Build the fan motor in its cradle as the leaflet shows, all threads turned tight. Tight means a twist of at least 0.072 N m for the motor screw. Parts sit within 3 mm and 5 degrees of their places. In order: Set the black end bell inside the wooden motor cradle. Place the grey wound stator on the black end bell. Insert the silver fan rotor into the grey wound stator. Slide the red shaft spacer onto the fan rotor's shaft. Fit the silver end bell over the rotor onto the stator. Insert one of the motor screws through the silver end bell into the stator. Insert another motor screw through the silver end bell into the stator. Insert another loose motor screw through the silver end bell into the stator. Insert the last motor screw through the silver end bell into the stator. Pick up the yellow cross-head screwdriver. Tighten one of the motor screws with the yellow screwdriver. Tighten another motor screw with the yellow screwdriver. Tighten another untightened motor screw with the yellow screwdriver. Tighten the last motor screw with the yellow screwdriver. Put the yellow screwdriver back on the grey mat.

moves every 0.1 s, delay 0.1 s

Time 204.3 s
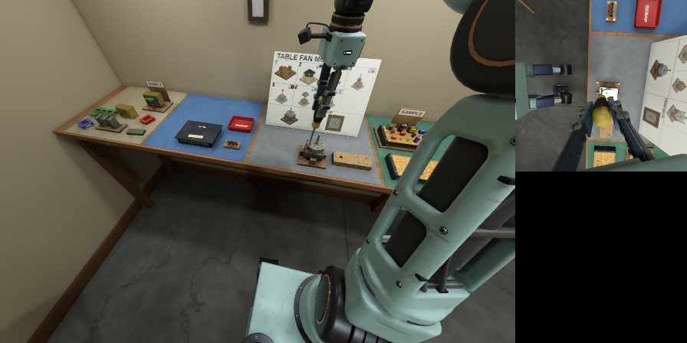C551 R546570369499600500471500596031e550504282

R501500500500446499500
R500499500500446499500
R500500500499446499500
R500500500499446500500
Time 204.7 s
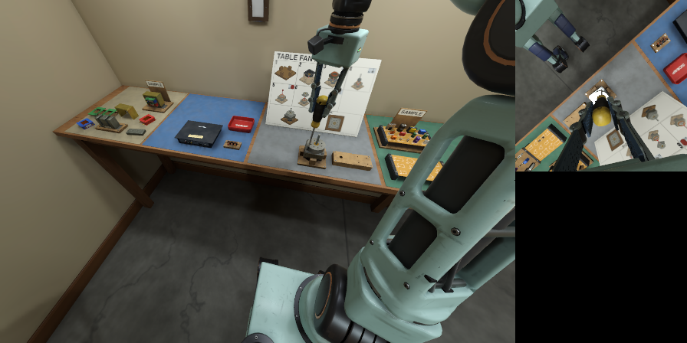C551 R546570369501600499411502545031e552505282

R500500500500447500500
R500499500500446500500
R500500500500447500500
R500500500500446500500e508501499
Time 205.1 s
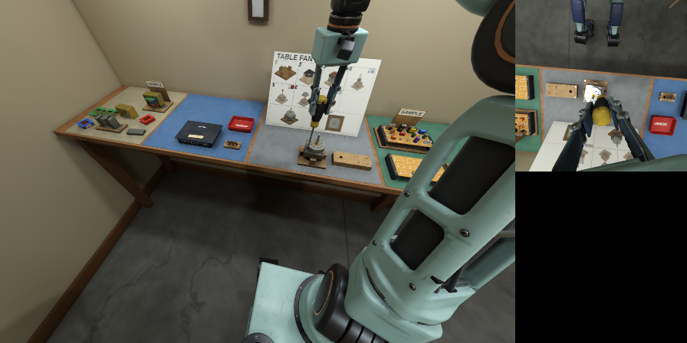C551 R546570369502600500406502467031e553505282

R500500500500446499500
R500500500500446499500
R500500500499446500500
R500500500499447500500
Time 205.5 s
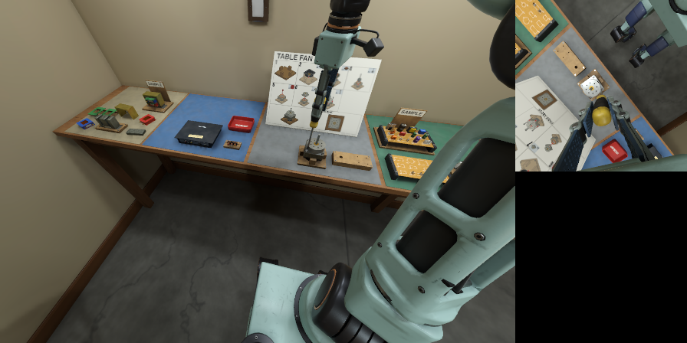C551 R546570369503600502458503409031e557505281

R500500500500446500500
R500500499500447500500e511501498
R500499500500447500500
R501500501500450500500
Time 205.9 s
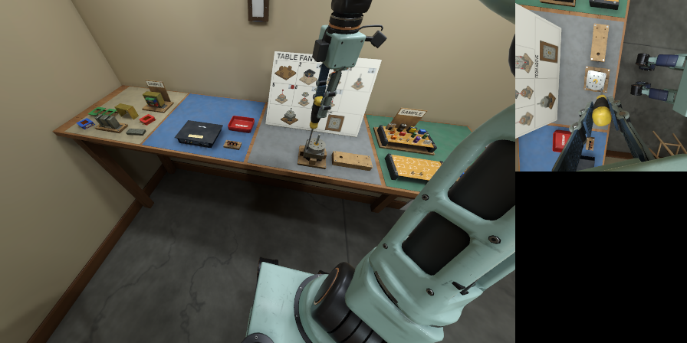C551 R546571369502600503536502407031e561506281

R500501500500468500500
R500502500500488500500
R499504500
R500505500500504500500
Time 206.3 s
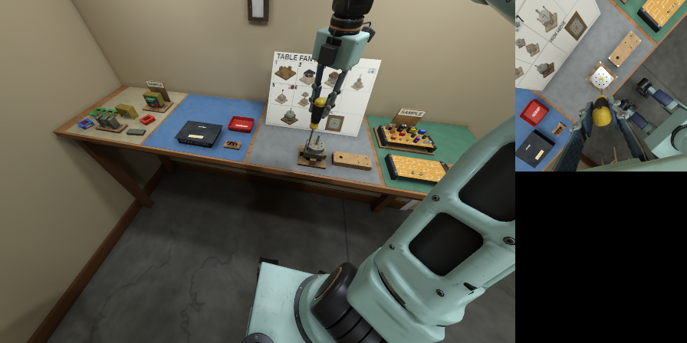C551 R546571369501600503569501428031e563507281

R500503500500523500500
R500503500500544500500
R500503500500554500500
R500502500501556500500
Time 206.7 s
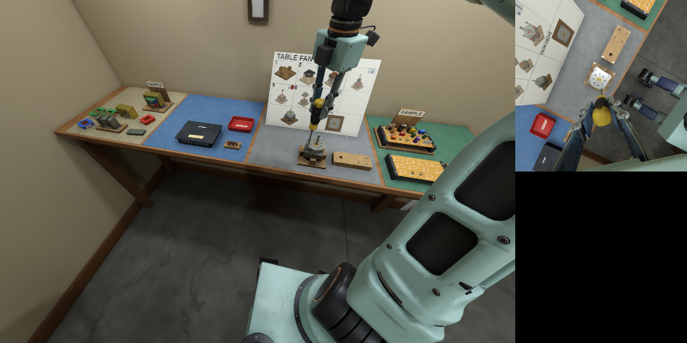C551 R546572369502600502532502405031e559506281

R500502501500555500500
R500502501500556500500
R500502501501556500500
R500502500501557500500e496500500
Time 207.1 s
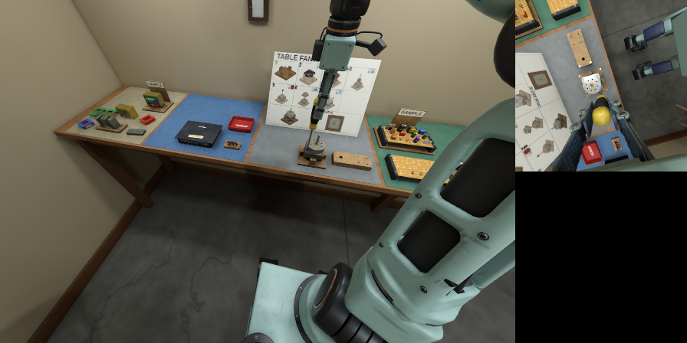C551 R546572369502600501453502412031e555505281

R500502501501556500500
R501502501500556500500
R501502501500556500500
R500502500501556500500
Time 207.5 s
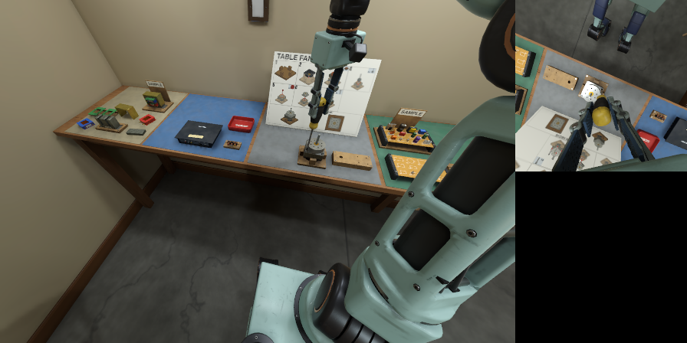C551 R546572369502600499403501475031e553505283

R500502500501556499500
R500502500500556499500
R501502501500556500500
R501502500500556500500
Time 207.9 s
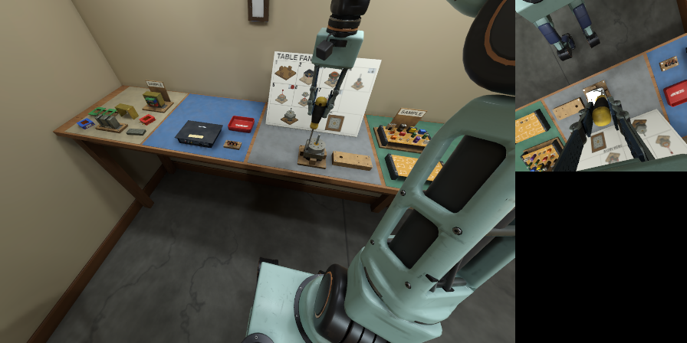C551 R546572369500600499416501555031e551505282

R501502500500556500500
R500502500500555499500
R500502500500556500500
R500502500500556500500
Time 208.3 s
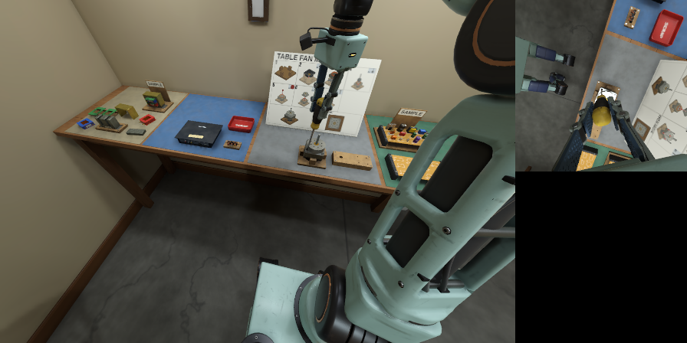C551 R546572369499600500483500599031e548504282

R501502500500556500500
R500502500500557500500
R500502500500556500500e499499498
R500502500500552500500
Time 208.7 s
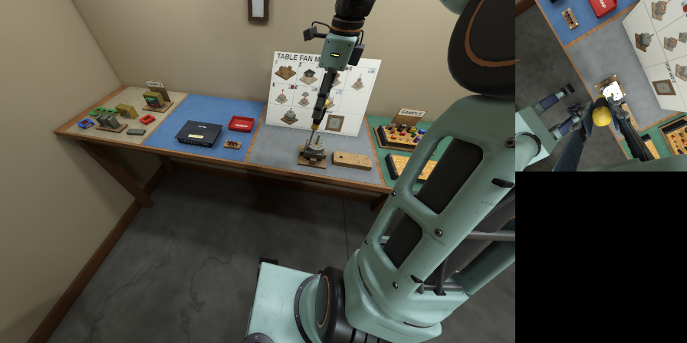C551 R546572369499600501561500579031e547504280

R501502500500534500500
hold
hold
hold
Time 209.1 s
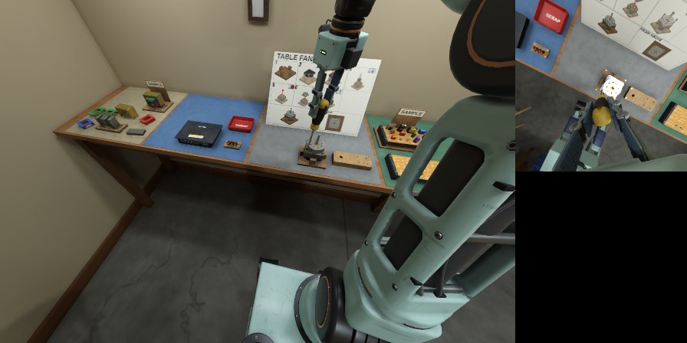C551 R546572369499600502587500550031e546503280

R500499500500494500500
R500496500500484500500
R500495500500468500500
R500497500500454499500
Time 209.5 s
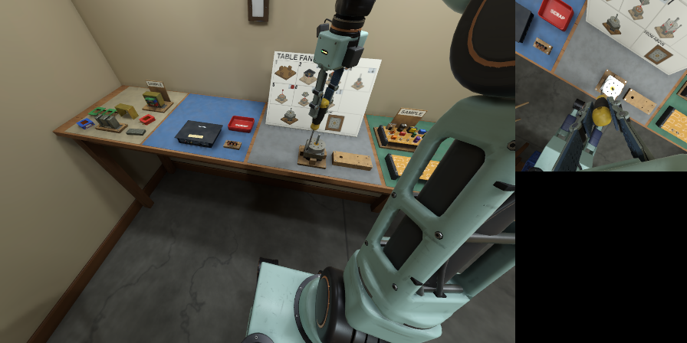C551 R546571369499600502577500564031e547504280

R500500500499449499500
R500500500499447500500
R501500500500447500500
R500500500500446500500
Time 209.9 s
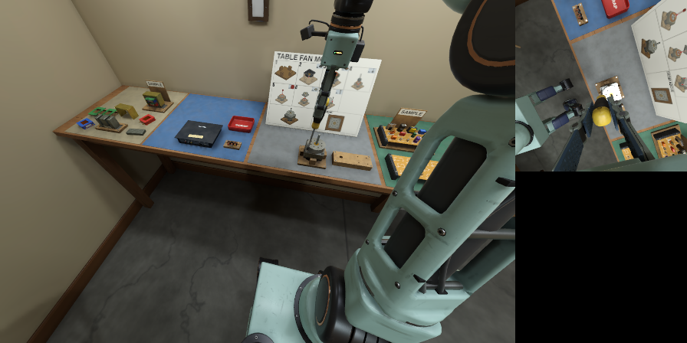C551 R546571369499600500511500599031e548504281

R499500500500446500500
R500500500500446500500
R501499500500446499500
R500499500500447499500e508501502
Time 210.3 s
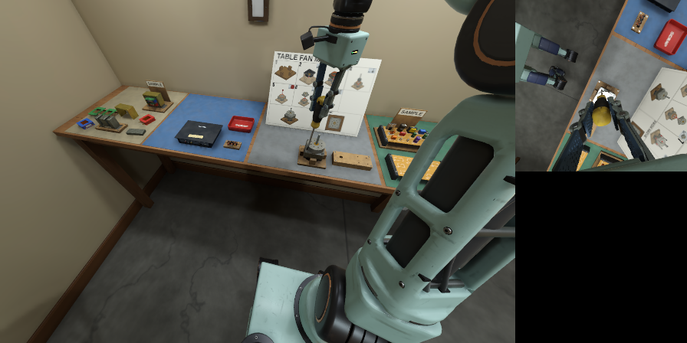C551 R546571369500600499436501576031e550505282

R500500500499447500500
R501500500499446500500
R500500500500446500500
R499500500500446500500
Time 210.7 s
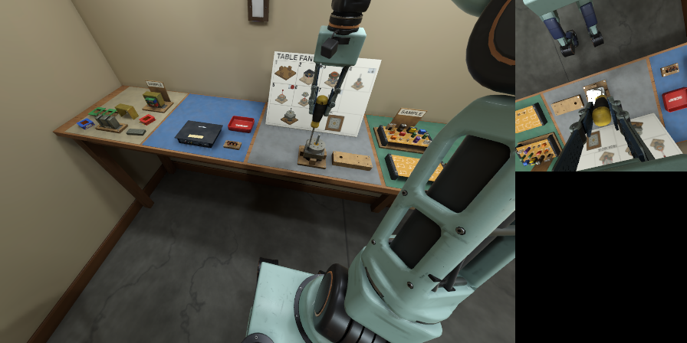C551 R546571369502600499400502506031e553505282

R500500500500447499500
R500500500500447499500
R500499499500446500500
R501500500500446500500
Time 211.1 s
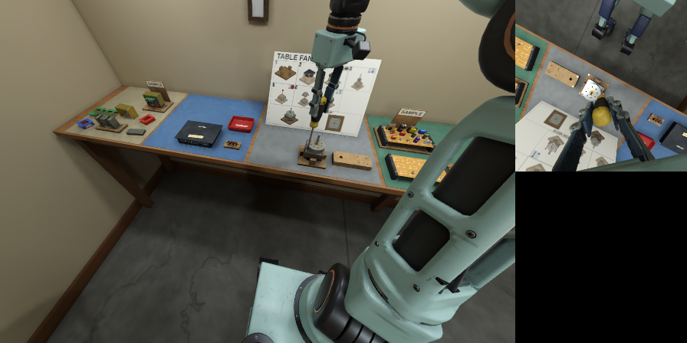C551 R546571369503600501426503433031e555505281

R500500500500446500500
R499500500500447499500e510502500
R500500500500446499500
R501500500499446500500
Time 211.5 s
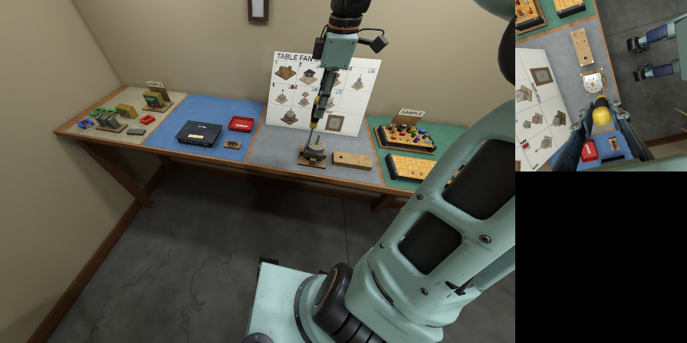C551 R546571369503600503498503400031e558506281

R500500500499447500500
R500500500500450500500
R500501500500469500500
R500502500500489500500
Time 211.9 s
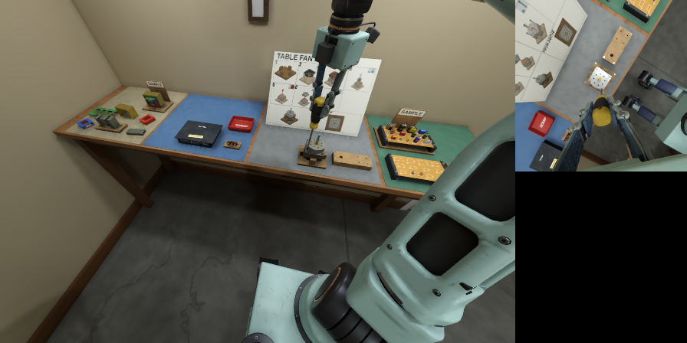C551 R546571369501600503566501425031e562507281

R499504500
R500504500500504500500
R500503500500523500500
R500503501500544500500
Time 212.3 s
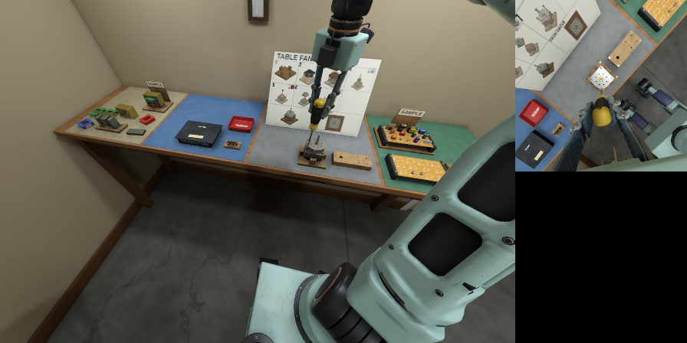C551 R546571369501600503565501424031e561506281

R500503500500554500500
R500502500501555500500
R500502500501556500500
R500502501500556500500
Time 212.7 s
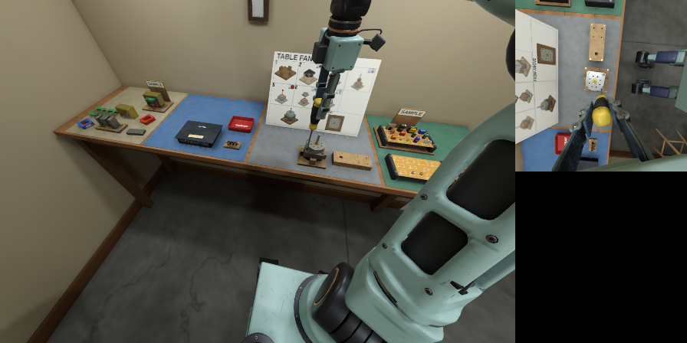C551 R546572369502600502492502400031e557505281

R500502501500556500500
R500502501501556500500
R500502500501556500500e496499500
R501502501501556500500
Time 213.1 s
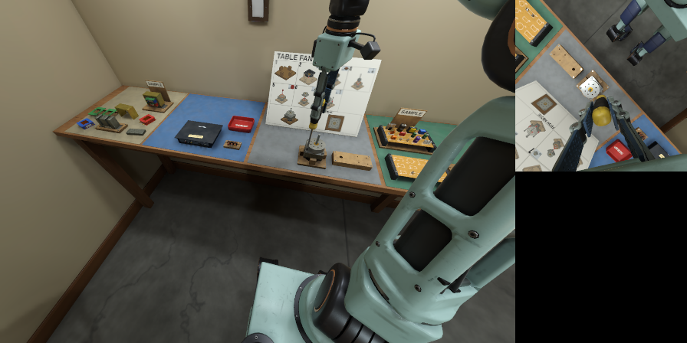C551 R546572369503600500421502439031e554505282

R501502501501556500500
R500502501501556500500
R500502500501556499500
R501502501500556500500
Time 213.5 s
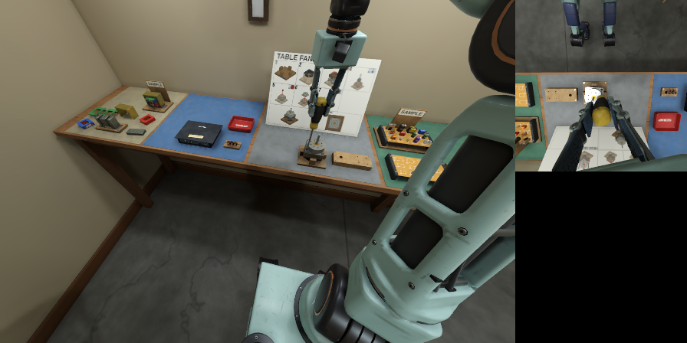C551 R546572369501600499401501517031e552505282

R501502501500555500500
R501502500500557500500
R500502500500556499500
R500502500500556499500
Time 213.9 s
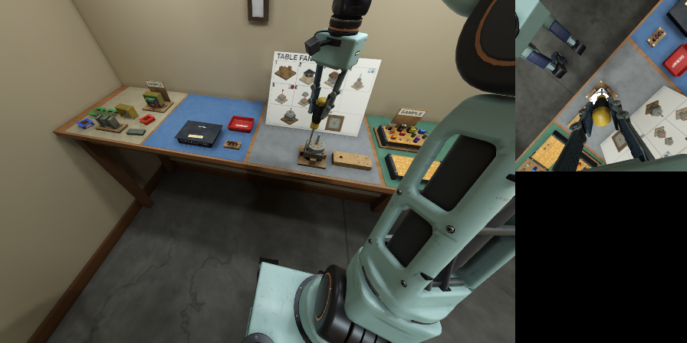C551 R546572369499600499445500584031e549505282

R500502500500555500500
R501502500500556500500
R500502500500556500500e498499498
R500502500500556500500
